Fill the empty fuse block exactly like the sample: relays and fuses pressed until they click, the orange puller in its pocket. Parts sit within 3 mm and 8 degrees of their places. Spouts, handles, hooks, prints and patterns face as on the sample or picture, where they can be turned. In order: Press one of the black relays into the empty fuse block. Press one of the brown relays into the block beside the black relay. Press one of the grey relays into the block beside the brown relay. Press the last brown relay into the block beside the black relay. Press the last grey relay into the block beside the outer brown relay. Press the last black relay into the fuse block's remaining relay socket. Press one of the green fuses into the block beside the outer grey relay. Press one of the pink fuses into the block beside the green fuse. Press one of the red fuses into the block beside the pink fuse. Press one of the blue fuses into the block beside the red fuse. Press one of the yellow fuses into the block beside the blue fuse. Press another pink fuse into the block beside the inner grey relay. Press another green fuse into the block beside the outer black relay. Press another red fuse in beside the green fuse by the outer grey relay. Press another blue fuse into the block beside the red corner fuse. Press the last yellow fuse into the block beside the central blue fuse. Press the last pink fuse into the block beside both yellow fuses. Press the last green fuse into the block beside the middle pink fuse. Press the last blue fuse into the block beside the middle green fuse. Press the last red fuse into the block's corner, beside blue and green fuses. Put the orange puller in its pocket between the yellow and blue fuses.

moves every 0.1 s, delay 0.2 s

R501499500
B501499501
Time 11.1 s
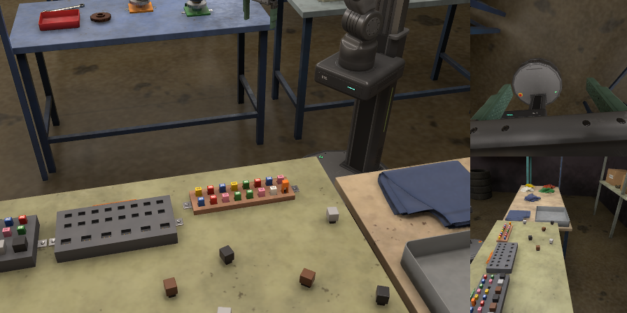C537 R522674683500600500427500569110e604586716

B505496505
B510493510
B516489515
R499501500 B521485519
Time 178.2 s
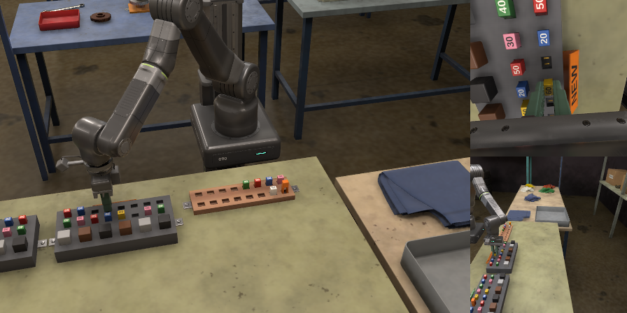C537 R417728502500600501477499597012e466610553

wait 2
R501511501
R501506501
R501503501
R501501501501500499510
R501501501500500499509
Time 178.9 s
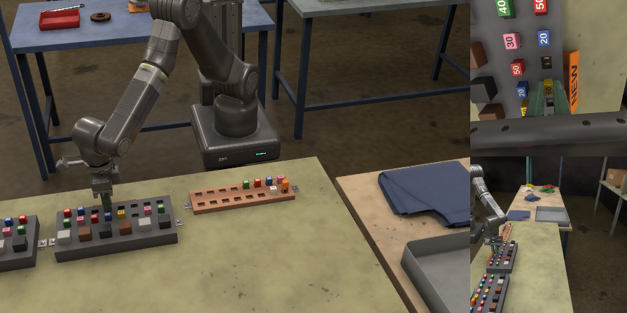C537 R417728502500600501477499597012e466610553

hold
hold
R501498501
R501496501
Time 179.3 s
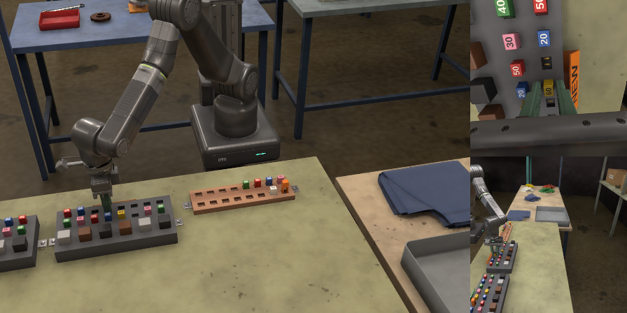C537 R417728502501600501477499597022e466610553

R501494501
R502490502
R504486502
R512487505
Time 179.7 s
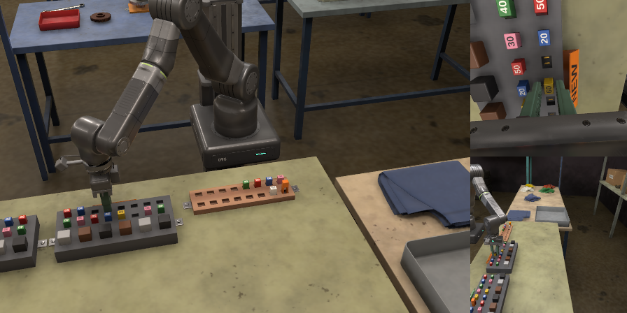C537 R417727502501600501477499597021e466609553

R522491507
R535495511
R545498514
R551499516
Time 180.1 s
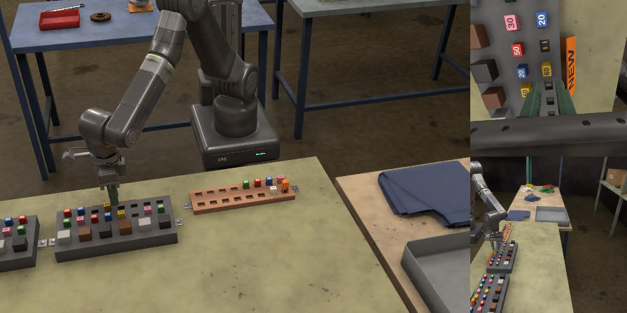C537 R424722504501600501477499597021e470605557

R553499517
R554499518
R555499517
R555499517
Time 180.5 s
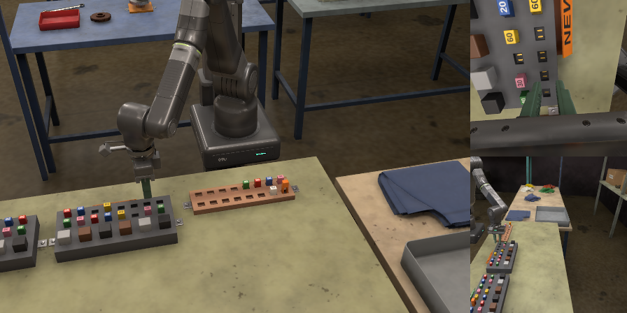C537 R446722511501600501477499597021e481598563

R555499517
R554500517
R554500517501500500500
R554500517
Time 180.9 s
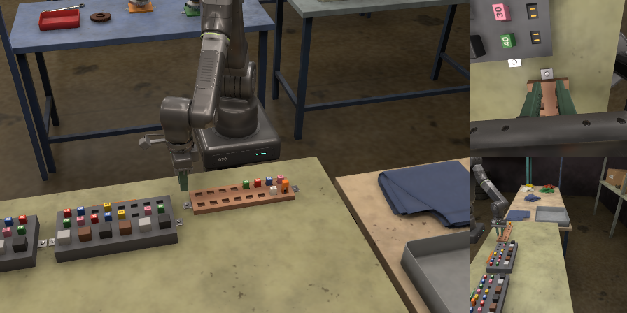C537 R469722518501600501477499597021e493593571

R555499517
R554499517
R554499516
R554500516
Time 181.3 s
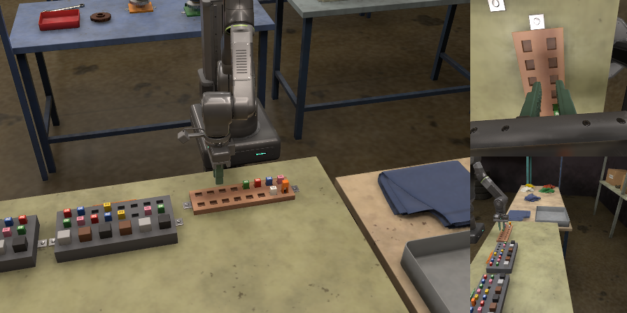C537 R493722525500600502477498597021e504590578

R555501516
R554503516
R551505515499500499500
R543509512
